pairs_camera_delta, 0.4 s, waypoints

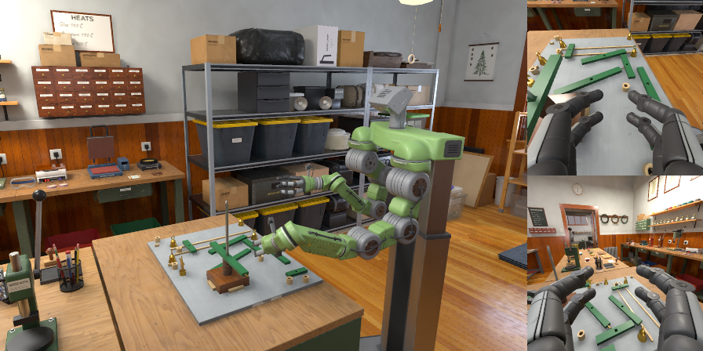R 79 42 1592, -99 4 -16, -16 -25 96, 60, tips 18 -38 147, 18 38 146, -18 38 147, -18 -38 147. L 4 274 1361, -32 33 89, 93 -9 37, 35, tips 18 26 147, 18 -25 147, -18 -26 146, -18 26 146. Base. Camera 749, 0 -97 -25

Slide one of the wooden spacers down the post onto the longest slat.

R: position x=-1 y=+0 z=+0 rotation rx=+0.0 ry=+0.0 rz=-0.1 grip=-1 thumb thumb_x=+0 thumb_y=+1 thumb_z=+0 index index_x=+0 index_y=+0 index_z=+0 middle middle_x=+0 middle_y=+0 middle_z=+0 ring ring_x=+0 ring_y=+0 ring_z=+0 | L: position x=+1 y=+2 z=+101 rotation rx=+0.2 ry=+4.8 rz=+1.2 grip=+1 thumb thumb_x=+0 thumb_y=+0 thumb_z=+0 index index_x=+0 index_y=+0 index_z=+0 middle middle_x=+0 middle_y=+0 middle_z=+0 ring ring_x=+0 ring_y=+0 ring_z=+0 | base forward=+0 left=+0 turn_left=+0.0
